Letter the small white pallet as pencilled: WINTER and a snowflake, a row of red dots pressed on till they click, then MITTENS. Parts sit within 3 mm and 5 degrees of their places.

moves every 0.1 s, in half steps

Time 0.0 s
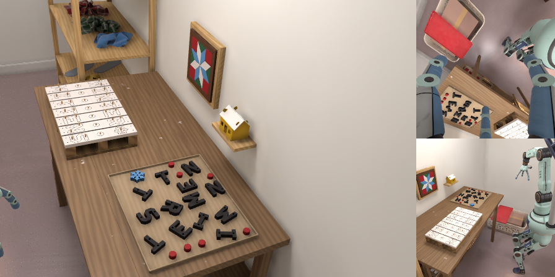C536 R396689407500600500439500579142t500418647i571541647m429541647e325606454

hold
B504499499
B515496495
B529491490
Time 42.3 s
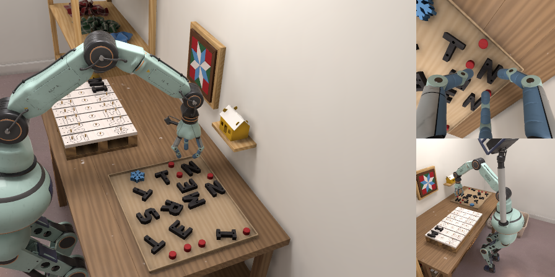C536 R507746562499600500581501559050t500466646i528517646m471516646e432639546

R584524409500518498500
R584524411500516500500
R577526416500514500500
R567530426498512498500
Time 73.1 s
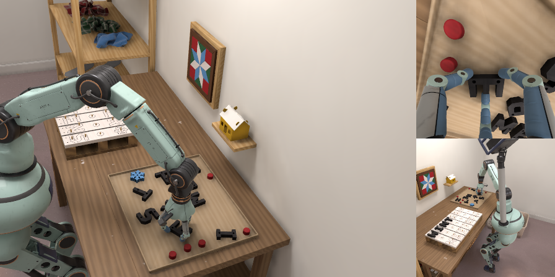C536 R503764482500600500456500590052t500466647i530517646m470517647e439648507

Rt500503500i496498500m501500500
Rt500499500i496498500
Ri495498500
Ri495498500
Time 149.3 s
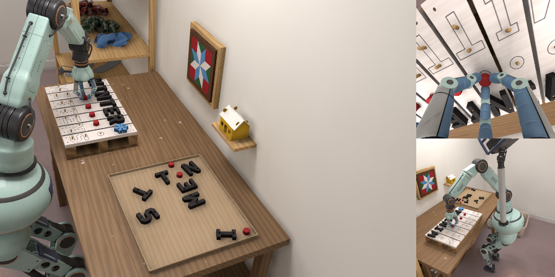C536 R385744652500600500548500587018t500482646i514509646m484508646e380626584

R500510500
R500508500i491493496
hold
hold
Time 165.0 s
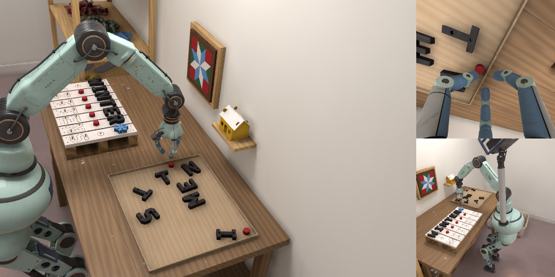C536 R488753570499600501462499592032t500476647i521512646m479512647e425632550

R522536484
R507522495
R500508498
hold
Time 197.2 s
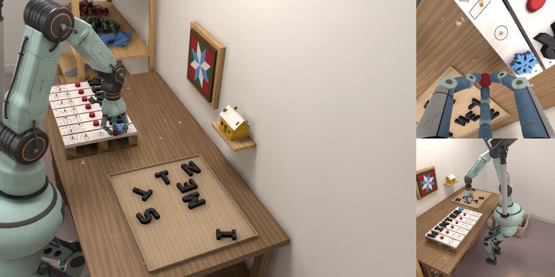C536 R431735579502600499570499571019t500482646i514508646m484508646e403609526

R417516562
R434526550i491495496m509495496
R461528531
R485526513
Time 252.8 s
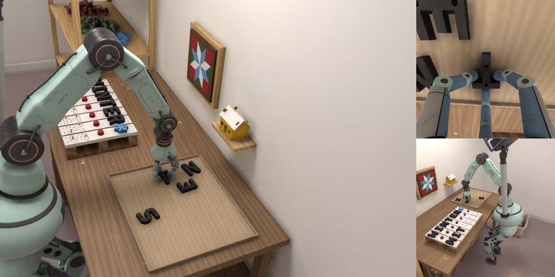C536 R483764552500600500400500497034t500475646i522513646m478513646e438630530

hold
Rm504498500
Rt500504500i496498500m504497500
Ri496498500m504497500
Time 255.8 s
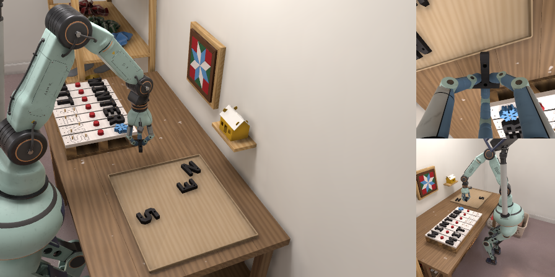C536 R456739572501600499408501538017t500484646i514507645m485508646e415614528

R403470572500548502500
R403478572502548502500
R401486573502550502500
R399494573500552502500
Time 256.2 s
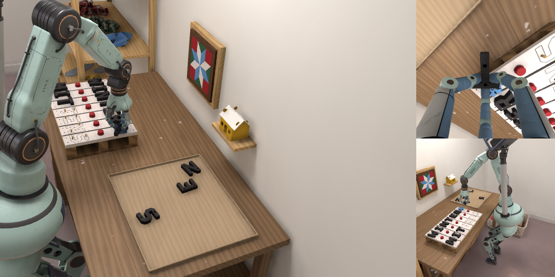C536 R435735587501600499428501569017t500484646i514507645m485508646e406612531

R399500573500552502500
R399502573502550502500
R399502573502548502500t500506497i492499497
R398502575502548502500
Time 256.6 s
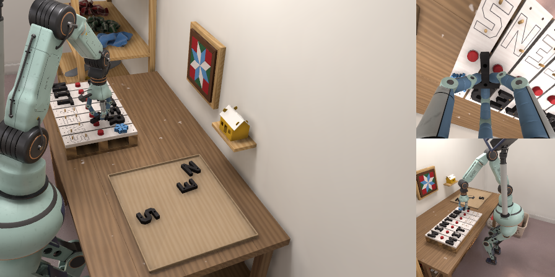C536 R412735603501600499458501591016t500484645i514507645m485508646e401613539

R402502575502546502500
R398502575502544502500
R401504571500540500500
R404508570500536500500
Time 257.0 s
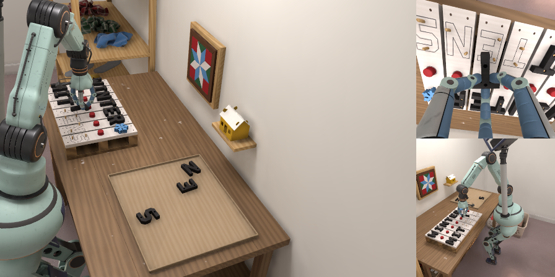C536 R390735619501600499490501599016t500484645i514507645m485509646e394618550

R418516560502530502500
R435522548502522502500
R461526531502514502500
R483524513502508502500
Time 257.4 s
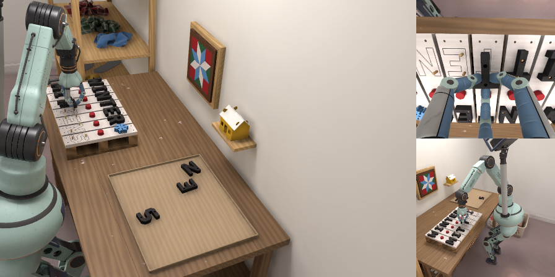C536 R378740628500600499505501600016t500484645i514507645m485509646e388624559

R497514504
R500504500
hold
hold
R500502500500500498500
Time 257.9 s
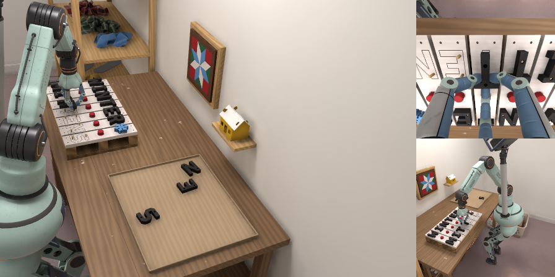C536 R378741628500600500505500600016t500484645i514507645m485509646e388624560

R502506502503502495500
R500510502503502495500
R500510500
R500510500
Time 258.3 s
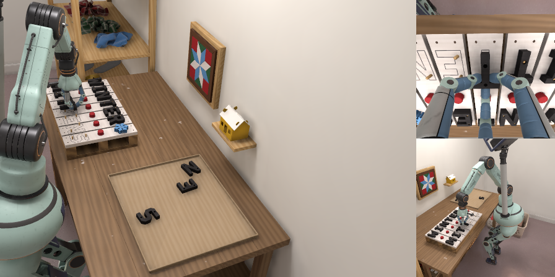C536 R378743629502600501506499600016t500484645i514507645m485509646e387625561

R500510500
R500510500
R500510500
R500508500
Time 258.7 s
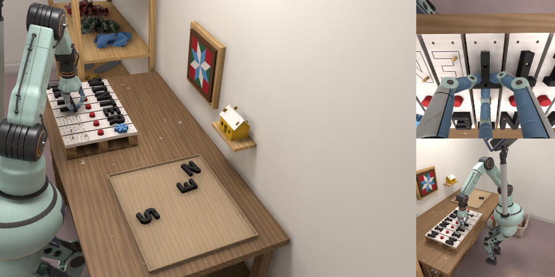C536 R378745629502600501506499600016t500484645i514507645m485509646e387626562

R500508500
R500508500
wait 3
Rt500502499i496500499m506497498
Rt500499500i499500500m501500500
Rt500498500i502501500m498501500
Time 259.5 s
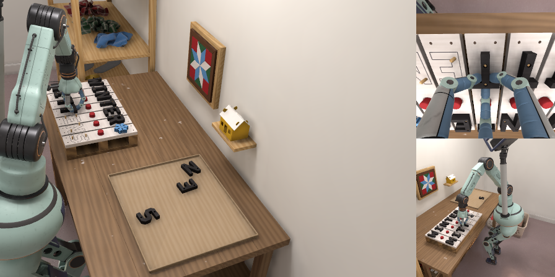C536 R378747629502600501506499600018t500484645i514507646m484509647e387626563

Rt500496500i504502500m496502500
Rt500489500i510506500m491505499
Rt500478501i520512501m482510500
Rt500482501i516510501m485509500
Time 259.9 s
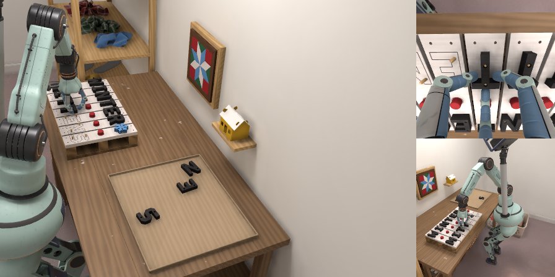C536 R378747629502600501506499600040t500472646i524513646m475514646e387626563

hold
Ri506504500m497502500
Rt500499500i505503500
Ri504503500
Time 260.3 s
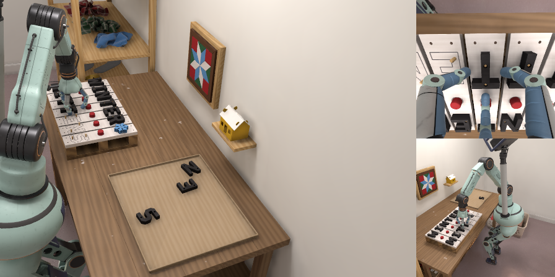C536 R378747629502600501506499600062t500461646i534520646m466519646e387626563

Ri501501500
Ri499500500
Rm499501500
R500494500
R500482500i499499500
R505468497
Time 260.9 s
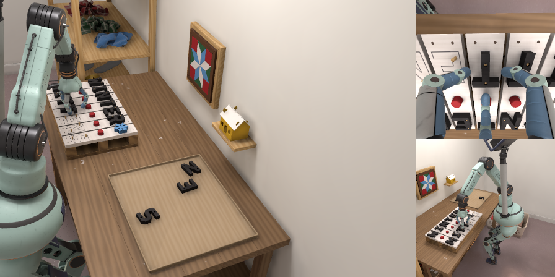C536 R378745629502600501506499600063t500461646i535520646m466520646e387626562

R512456492500502500500
R531456478
R558466459500504500500
R581478446500506500500
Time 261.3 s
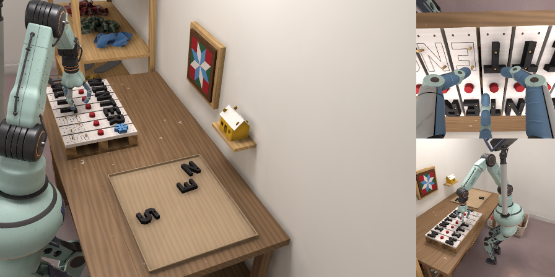C536 R385736624502600502508498600063t500461646i534520646m465520646e391620554

R596490434498508500500
R601498429498508500500
R603500428498510500500
R603500428498510500500
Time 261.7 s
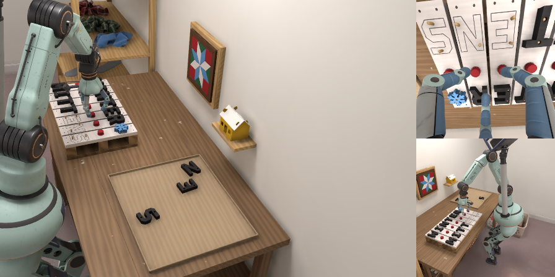C536 R407735609502600501515499599063t500461646i534520646m465520646e398615542

R605500428498510500500
R603500430500510500500
R603500428500510500500
R601502429498512500500
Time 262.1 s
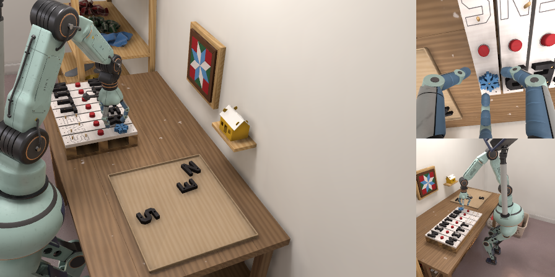C536 R430735592501600501522499598063t500461646i534520646m465520646e405612533

R603504430498512498500
R605508428498512498500
R605512428498510500500
R603520430498510500500
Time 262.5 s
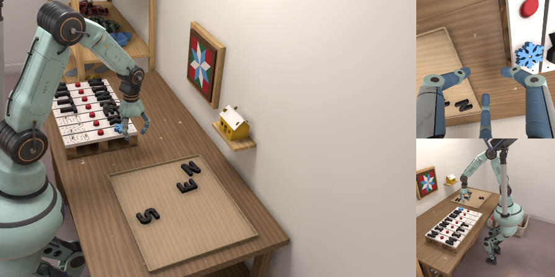C536 R453736576500600501530499595063t500461646i534520646m465520646e411613528

R602524432498512500500
R602526432498512498500
R600528431498510498500
R600530433500510500500
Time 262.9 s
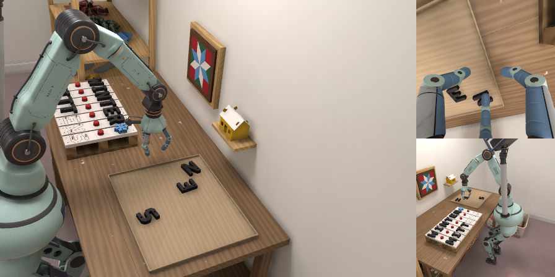C536 R475742561500600500538500592063t500461646i534520646m465520646e422617527

R605530430500510500500
R603530430498508498500
R600532433498508498500
R592534440500508498500
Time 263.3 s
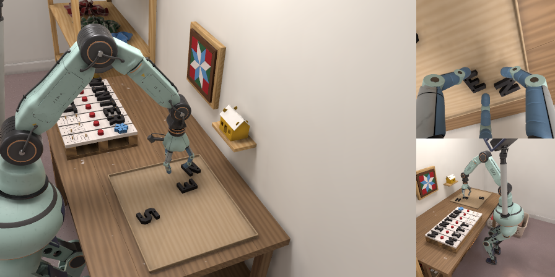C536 R497749545500600500545500589063t500461646i534520646m465520646e437626524

R576534451500506500500
R553532464
R529528480498502498500
R512518492
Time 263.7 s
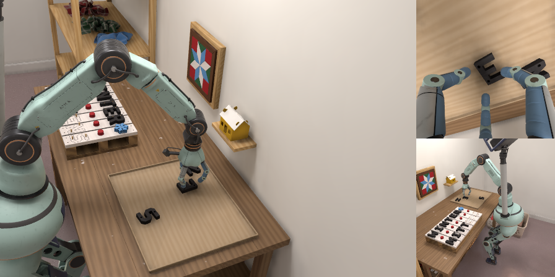C536 R509755536499600500547500588063t500461646i534520646m465520646e446634521

R504508499
R502502500
hold
hold
R498512502
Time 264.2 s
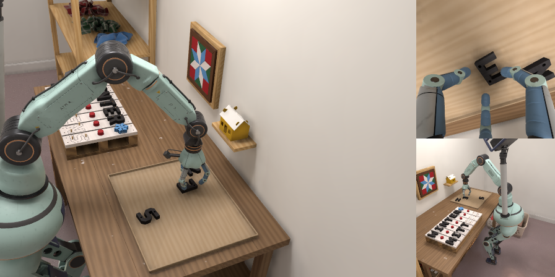C536 R510757536500600500548500588063t500461646i534520646m465520646e447635521

R498524502
R498528502
R500528500
R500520500
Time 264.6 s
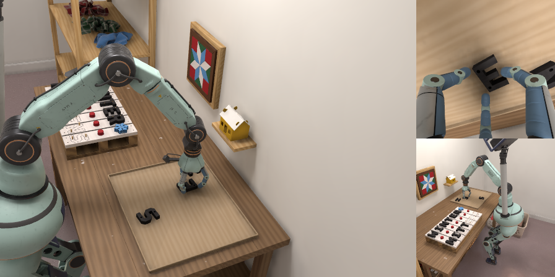C536 R509762536500600500548500588063t500461646i534520646m465520646e449638522

R500514500
hold
hold
hold
hold
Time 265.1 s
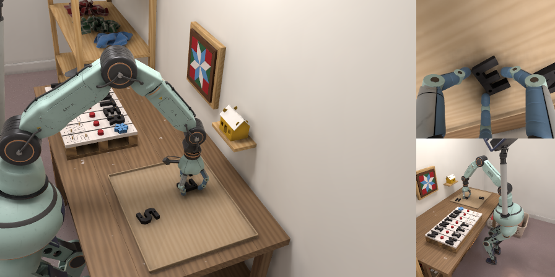C536 R509764536500600500548500588063t500461646i534520646m465520646e450639522

Rt500505500i496498500m504498500
hold
Rt500505500i496498500m504498500
Rt500505500i496498500m504497500
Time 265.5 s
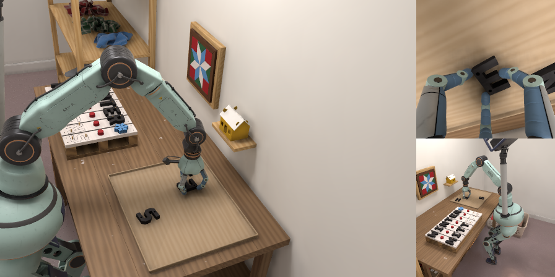C536 R509764536500600500548500588054t500466646i531518646m469518646e450639522

Rt500505500i496498500m504497500
Rt500505500i501500500m504498500
Rt500499500i501500500m504498500
Rm505498500
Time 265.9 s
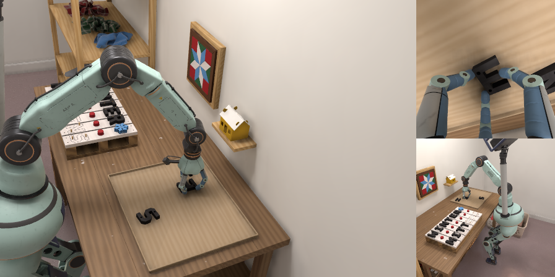C536 R509764536500600500548500588049t500469647i531518647m473515647e450639522

Rm505498500
Rm505498500
Rt500503499i496498499m503499499
Rt500507498i491496498m506497497
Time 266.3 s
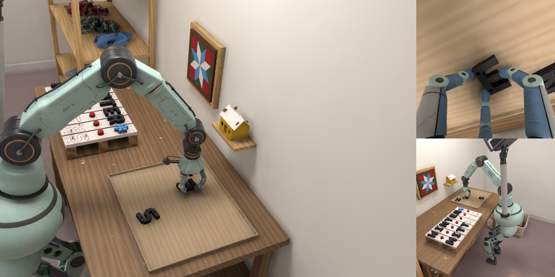C536 R509764536500600500548500588047t500469646i531517647m476513647e450639522

Rt500510497i487493496m510495495
hold
Ri487493496m509497497
Rm507500498
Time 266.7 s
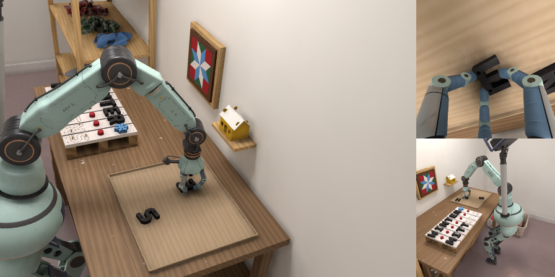C536 R509764536500600500548500588040t500474645i530517646m479508644e450639522

Rm507501499
Rt500504499
hold
Ri488492496m508502498
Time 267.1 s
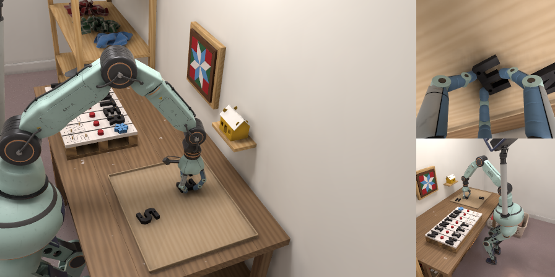C536 R509764536500600500548500588039t500474645i530518646m479508645e450639522

hold
hold
hold
hold
R500494500
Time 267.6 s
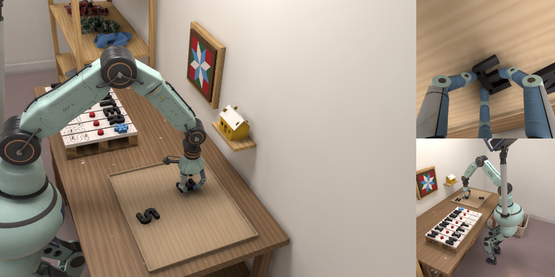C536 R509764536500600500548500588039t500474645i531517647m480509645e450639522

R500484500500498500500
R495468503500494500500
R486452507500490500500m508503498
R468448518500480500500
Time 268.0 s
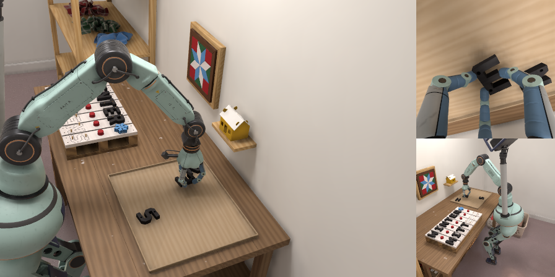C536 R507756538500600500542500591039t500474645i531517647m480509645e446635522

R440448534500464500500
R416456548500452502500t500504499i487493496m507498498
R404464557500444502500
R399470561500438500500
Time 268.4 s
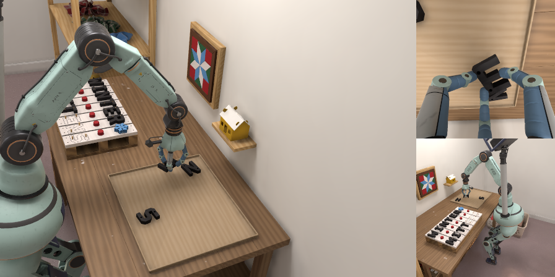C536 R489747549501600500505500600039t500475645i531517647m480508645e433624524

R395474562500432500500
R397474560500430502500m507501498
R399474561500428502500
R404476557500428502500
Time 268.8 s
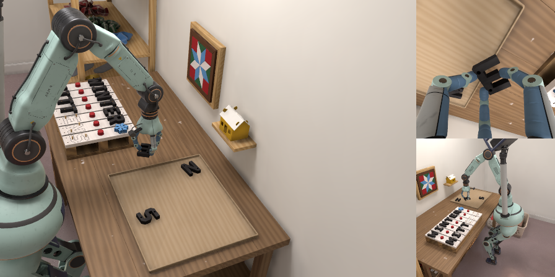C536 R466741562501600500453501588038t500475645i531517647m480508645e419615526

R405476556502426502500
R405478554502426502500
R405482556500426502500
R406486556500428502500i487492496m507502498
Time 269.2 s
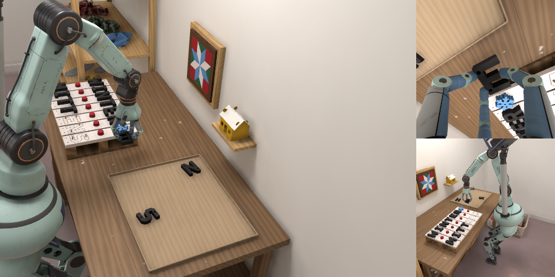C536 R445736575501600500413501549038t500475645i531517647m480508645e409611526

R406488558500426502500
R406492558500428502500
R402496559502426502500
R400500559502426502500
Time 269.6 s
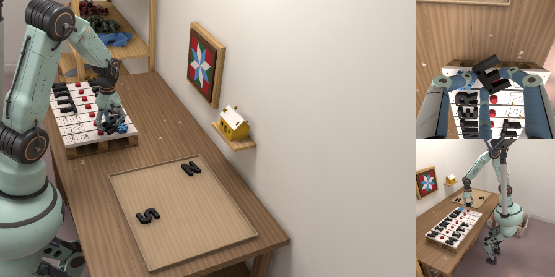C536 R424735587501600500400501495038t500475645i531517647m480508645e402610529

R400502559502428502500
R399502563500430502500
R399502563500432502500
R397502564502436502500
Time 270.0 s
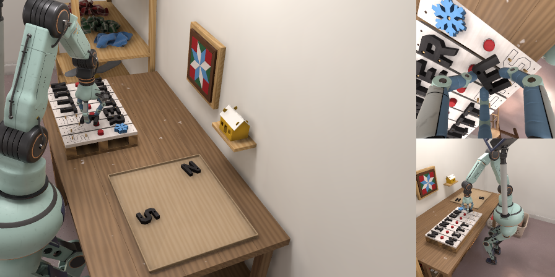C536 R401735601501600499417500444038t500475645i531517647m480508645e397612537

R395504564502440502500
R404512557500450502500
R422520549502460502500
R446524536502472502500
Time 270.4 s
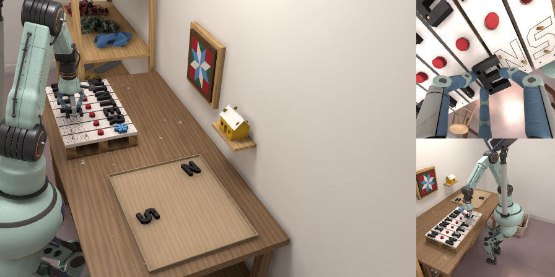C536 R382738612501600500442500419038t500475645i531517647m480508645e391616547

R472524519502486502500
R490518508502494502500m508503498
hold
hold
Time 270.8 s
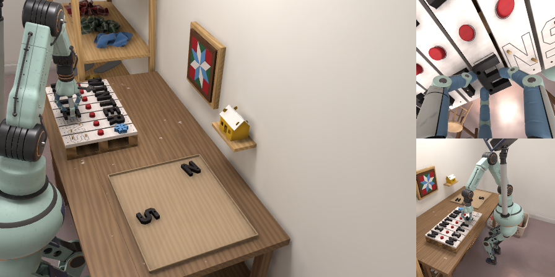C536 R380741614500600500446500416038t500475645i531517647m481509645e389618551

R500502500
R500502500i486493496m506499498
R500502500498500500500
R497504504495500497500
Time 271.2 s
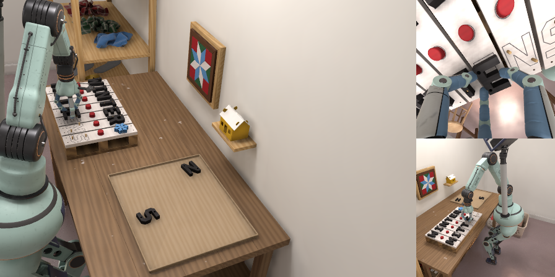C536 R380741614500600499446499416038t500475645i531518647m480508645e389618552

R495508505493500496500
R497510504i487492496m507501498
R500510502
R500508500
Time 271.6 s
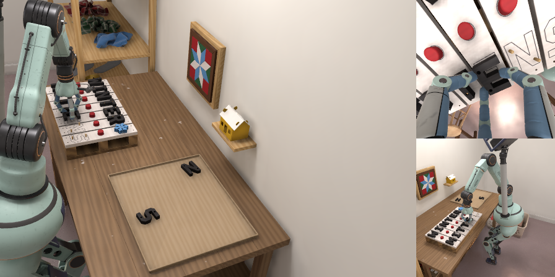C536 R379743614501600496446498416038t500475645i531517647m481508644e389620555

R500508500
R500510500
R500510500
R500510500
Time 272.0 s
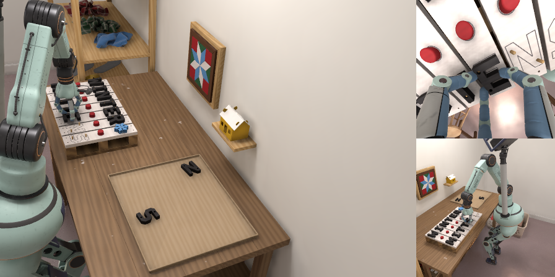C536 R379746614501600496446498416038t500475645i531517647m481508644e389621556

R500510500
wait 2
Rt500503499i490493497m505501498
Rt500501499i496497499m502501499
Rt500499500i501500500m499500500
Rt500497500i502502500m497502500
Rt500495500i504502500m496503500
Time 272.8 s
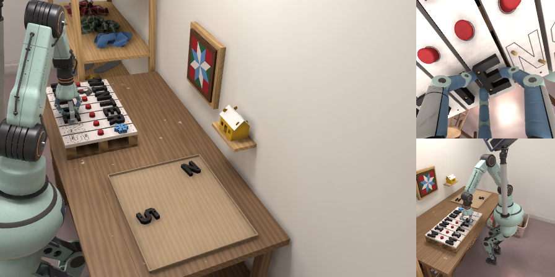C536 R379746614502600496446498416041t500474645i533518647m479508644e388621556

Rt500487501i508505500m486511502
Rt500488501i506504500
Ri501501500m490508502
R500500500t500496501i496498500
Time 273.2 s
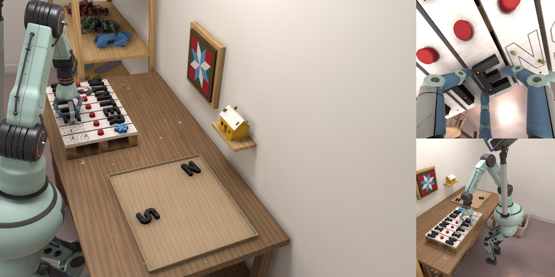C536 R379747614502600496446498416063t500463645i539522647m467517646e389621556

Rt500496501m498503500
Rt500496501m498503500
R502500500t500496501
Rm499501500
